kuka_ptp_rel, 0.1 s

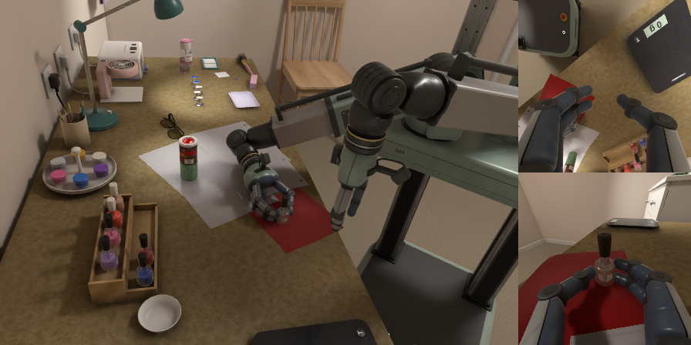R joints 56 66 131 65 -109 -33, 441 -378 22, 46 86 -23, 89 -46 3, 22, tips 0 -19 145, 12 21 146, -12 20 145. L joints -37 102 220 0 -102 -137, 553 -206 191, 0 -1 -100, 99 10 0, 34, tips 0 26 146, 12 -25 147, -12 -25 147. Torso joints 544. Camera 1099 -67 656, -70 -41 -58, -55 83 8

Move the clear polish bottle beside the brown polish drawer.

R: GRIP(7.9)
L: GRIP(33.8)
